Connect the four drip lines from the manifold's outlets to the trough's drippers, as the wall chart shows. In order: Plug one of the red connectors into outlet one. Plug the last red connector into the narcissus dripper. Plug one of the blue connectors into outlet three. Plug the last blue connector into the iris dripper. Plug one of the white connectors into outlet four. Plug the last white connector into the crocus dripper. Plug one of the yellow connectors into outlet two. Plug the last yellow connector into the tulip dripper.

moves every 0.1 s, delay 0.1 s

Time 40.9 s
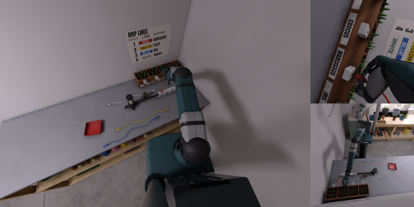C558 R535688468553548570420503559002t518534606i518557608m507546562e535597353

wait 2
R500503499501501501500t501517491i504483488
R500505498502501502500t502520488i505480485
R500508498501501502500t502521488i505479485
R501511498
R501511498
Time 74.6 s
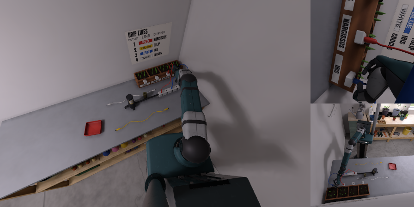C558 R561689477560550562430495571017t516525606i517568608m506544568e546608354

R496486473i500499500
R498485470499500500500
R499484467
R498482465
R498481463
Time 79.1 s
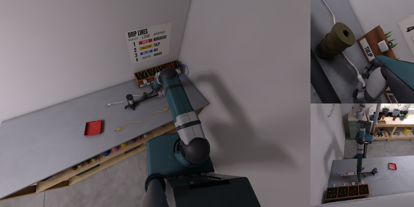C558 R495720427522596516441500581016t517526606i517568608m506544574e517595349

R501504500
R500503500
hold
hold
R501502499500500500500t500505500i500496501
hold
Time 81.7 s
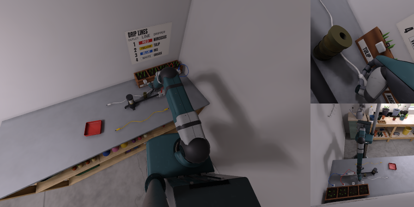C558 R494716427522596517441499581002t517535606i519558607m507544564e517594349

R492449498500499500500t501504498i501495498
R487443497500498500500t501506497i501494497
R481441494500499502500t501507496i502493496
R476442491500500504500t501509495i502492495
R469444489501501506500t501510495i502491495
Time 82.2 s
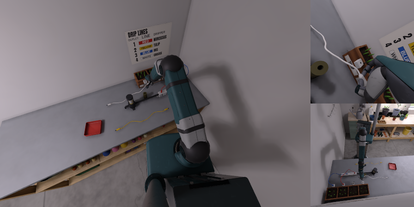C558 R487686425519597518440497580003t518534606i519558607m507545563e517572340

R464447487501501508500t501511495i501490495
R461450484501502509500
R460450482501502511500t502511495i501489495
R461451480501502511500i502489494
R464453477500502511500
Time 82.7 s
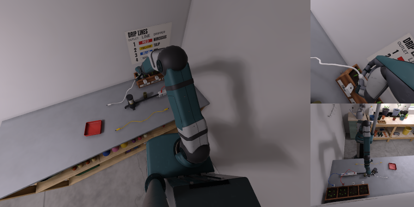C558 R467657417503598521444485581002t517535606i519557607m507545563e514555325

R471457472499502511500
R479461465499503511500
R490467457499503512500
R499471451499504512500
R506473446499504512500
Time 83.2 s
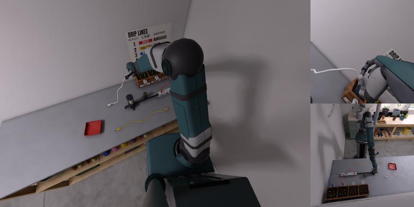C558 R455636398483596521453474584002t517535606i522557607m507545563e517541308

R511474444498504512500
R514476445498505513500
R518479450497506513500
R522489464497508513500
R526501481498510513500t504512494
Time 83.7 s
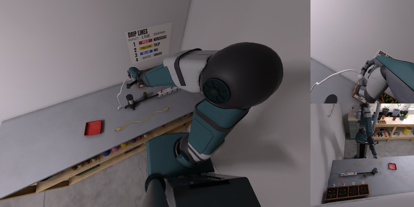C558 R463622370462590521469466589002t517535606i522557607m507545563e532530282

R531515501498513512500
R536525516498516512500
R539531524499517512500
R542534527500518512500
R545535526500518513500
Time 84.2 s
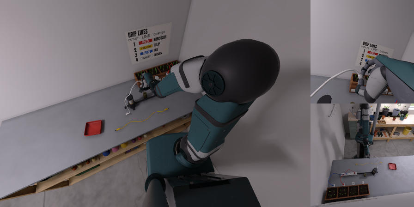C558 R480633375448580531503466594002t518535606i522557607m507545563e533530284

R547536524501518513500
R550536523502518513500
R552537522502518513500
R554538520503518513500
R556539517504518513500
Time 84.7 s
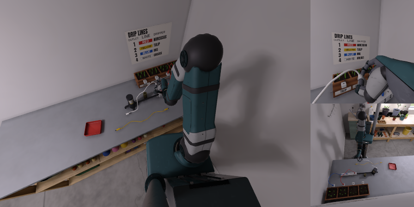C558 R505652387443565550541470586002t518535606i522557607m507545563e530541313

R557539514504518513500
R558539512505518514500
R558540510506517514500
R557539509506516513500t504512495i499489493
R551536515506514511500
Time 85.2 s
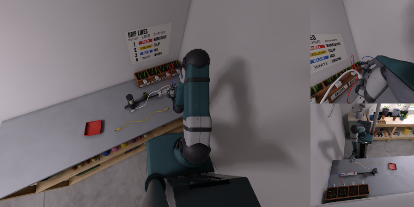C558 R534672395448545573573479565002t518535606i522557607m507545563e540566340

R543533523506511510500
R533528534505508509500t503512494i502490494
R524523543504505507500
R517519549504503506500
R512517551503502505500
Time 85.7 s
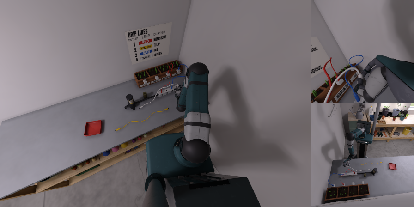C558 R551686413453528584585487552002t520534606i519557607m507545563e551588350

R510514547502501504500
R508511539502501504500
R507508527
R505505517500501501500
R504503508
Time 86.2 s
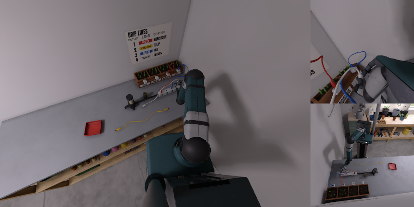C558 R554692434452521585586491550002t520534606i519557607m507545563e552601353

R502501502500500500500t501510495i502491495
Rt500506497i501495497
Rt500505498i501496498
hold
hold
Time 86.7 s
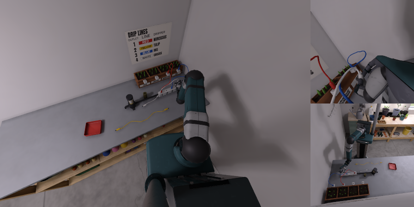C558 R555693435453521586586491550003t519534607i519558607m507545563e552602353

R500506500497500498500
R500513500495500497500
R501517499494500497500
R501518499494500497500
R501514499
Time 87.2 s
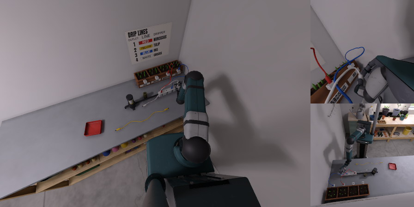C558 R555699435453529584586492551003t519534607i519558607m507545563e552603353

R501510500499500499500
R500508500
R500506500
R500504500
R500504499t499507497i501494497
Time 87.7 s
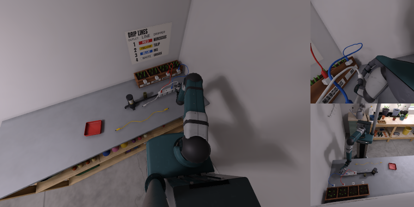C558 R555703435453531583585491551003t520534607i519558607m507545563e553607353

Rt499508496i501493496
Rt498509496i501492496
R500503500t499510495i502491495
Rt499511495i502490495
Rt499512494i502489494
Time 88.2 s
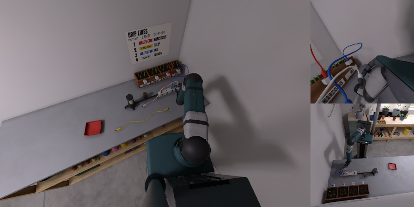C558 R555704435453531583585491551002t521534606i519557607m507545563e553608354

R500500499499500500500
R499497499
R499498499499500501500
R499500498499500501500t499508496i501491495
R499503498t499504498i501495497
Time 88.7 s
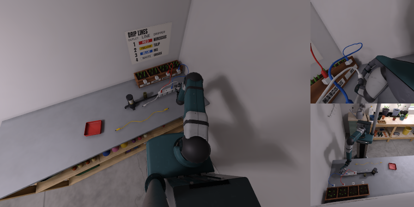C558 R555703434453532582585493551002t519535606i519558607m507545563e553606353

R500505500499500500500
R500506500i501494497
R500506499t499507497i501493497
R500504500t499508496i501492496
Rt499509496i502491495
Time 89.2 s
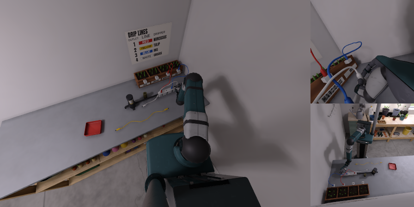C558 R555705434453533582585493552003t519534606i518558607m507545563e553607353

Rt499511495i502490494
Rt499512494i502488493
hold
R500499500501500501500
R500496499503500501500
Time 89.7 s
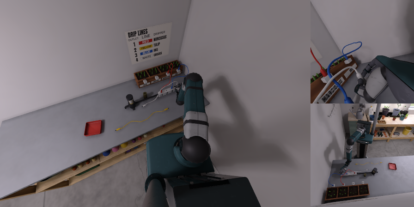C558 R555704434453533582585493551002t519534606i518558607m507545563e553607353

R500496500507501503500t499510495i502489494
R500498500510501506500t500506497i502492496
R500501500510501506500t500504498i501494496
R501503500509501505500
R501504499506500504500
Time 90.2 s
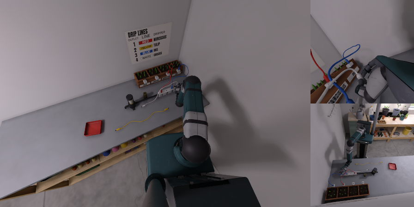C558 R555703434452517586587493549003t517534606i518558608m507545563e552613353

R500505499
R500505500
R500505500500500500500t500506498i501493496
R501504500t500507497i502492495
Rt500509497i502491495
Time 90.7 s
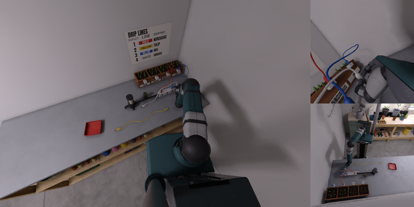C558 R555705434452512587587493549003t518534606i518558608m507545563e552618354

Rt500510496i502490494
R500502499t500511495i502489493
Ri502488492
R500497499499500499500t499511494
R500491499499500498500
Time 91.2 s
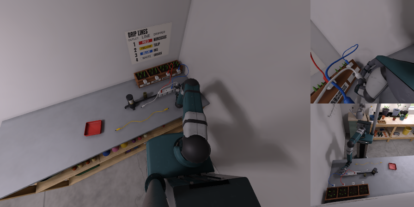C558 R555705434452512587587493549002t519534606i520558608m507545563e552618354

R501488499498500494500t499510495i501489493
R503490496495500491500t499506497i500492495
R505492494492500487500t500504498i500494496
R506495492490499482500
R506497491488498480500
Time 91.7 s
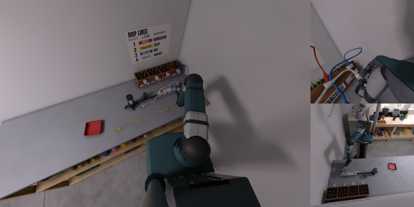C558 R557700432456529585585483550003t517534606i518558608m507545563e553608353

R507498490487497479500
R507499490487496479500
R506499491487496479500
R506499492487495480500
R507499491486494480500
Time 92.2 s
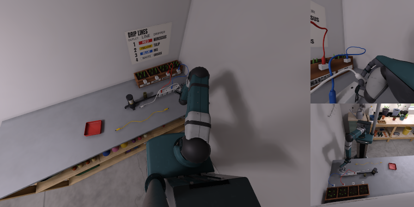C558 R561701426470563571570464562003t518534606i518558608m507545563e556595351

R507500491486493480500
R506501492487492480500
R505502492487491481500
R506504493486490482500
R506505493486489482500
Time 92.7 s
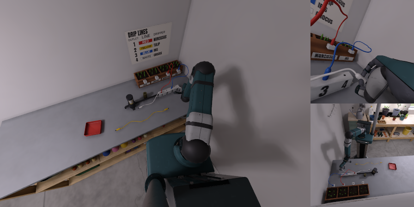C558 R566703420489586549545460580003t518534606i518558608m507545563e557585348

R505506493487488482500t500506498i502493496
R505507494487488483500t500505498
R505508494486487483500i501494496
R505507493487486484500
R505507493487486484500t500506498i501493495
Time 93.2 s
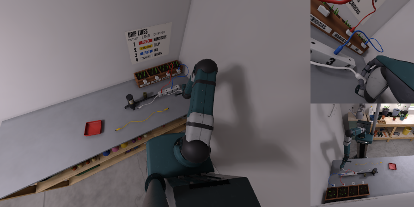C558 R569707416512596526512473595003t518534606i519558608m507545563e557581346

R505508494487485485500t500504498i501494496
R505509494488485486500t500505498i501493496
R504511494490487488500t500504499
R503513495492489491500
R502515496494492494500i501494496
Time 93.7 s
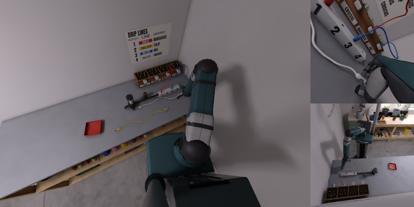C558 R573712412533594511482495598003t518534606i518558607m507545563e557581346

R502516498496496497500
R501515499498498499500
R500512500
R500507500
R500504500
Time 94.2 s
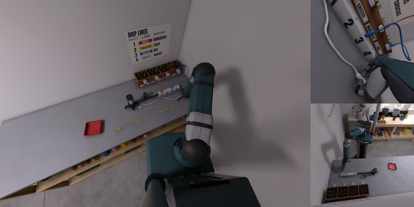C558 R574720411537593509476501597003t518533607i518557607m507545563e558587348

hold
Rt500507497i501493496
R500501500i501494497
Ri501493496
hold
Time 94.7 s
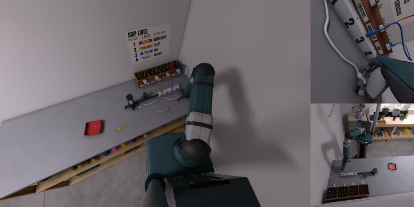C558 R573720411536593509476501597003t517533607i518557607m507545563e558588349

Rt500503499i500497499
Rt500499500i500501500
Rt500497500i500503500
Rt500495500i499505500
Rt500492500i499510500m500499504
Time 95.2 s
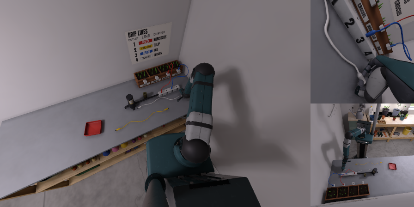C558 R573721411536593509476501597006t517531607i518559607m507545563e558588349

Rt500494500i499508500m500498507
Rt500497500m500499508
Rm500500507
Rm500500505
Rt500501500
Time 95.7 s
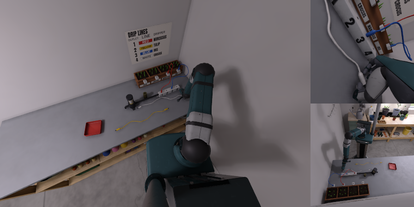C558 R573721411536593509476501597016t517525607i517568607m507544572e558588349

hold
hold
R499501500500501501500
R499502500500503502500
R499502500501503503500
R498502500500503503500i500500501
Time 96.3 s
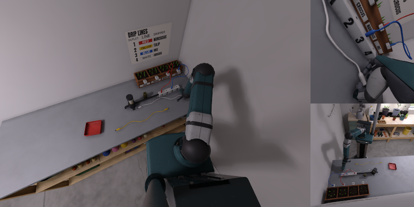C558 R573721411535594508478500598015t516526607i517568607m507543574e558588349

R498502500500503503500t501500500
hold
hold
R499503500t501505500i500496501
hold
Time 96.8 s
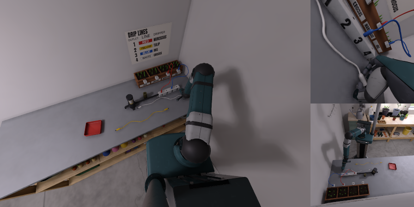C558 R572721411532594507481498598014t517526606i517567607m507543574e558588349

Ri501496500
R500503498i500495500
R501503498
Rt500501500i500496501
Rt500502500i500496501
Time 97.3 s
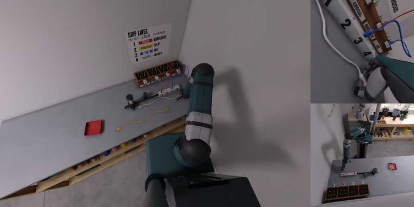C558 R572721411532594508481498598006t517531606i518561607m507543574e558588349

Rt500503500i500496501
Rt500501501i500498501
Rt501503499i501497499
Rt501507496i501493496m500500497
Rt502511494i502490494
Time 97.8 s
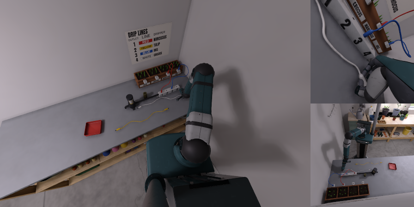C558 R572721411532594508481498598003t517533606i518559607m507543574e558588349

Rt502510495m500500497
Rt502510496i502490496m500500497
Rm500500497
Rm500500497
Rt501510495m500500497
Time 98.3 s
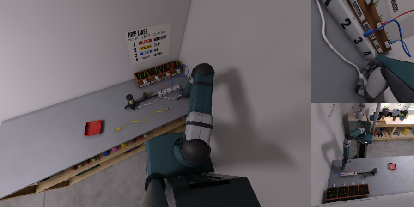C558 R572721411532594508482498598001t518535606i519558607m507543568e558588349

R500501499
R500493499500500500500m500500497
R500482500501501500500
R502472500503503502500t501507497i501493497m500501497
R504466500504507504500t501503498i500496498
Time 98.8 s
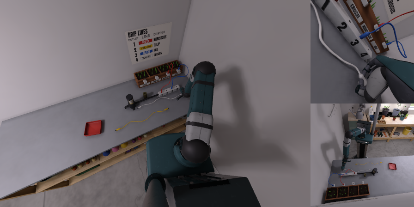C558 R572716411531595509483497598001t517535606i519558607m507544564e558585348

R506464500506511508500
R507463501508514510500m500501499
R508465503510516512500
R509468505512517514500
R510473507513517514500t500505498i501494498
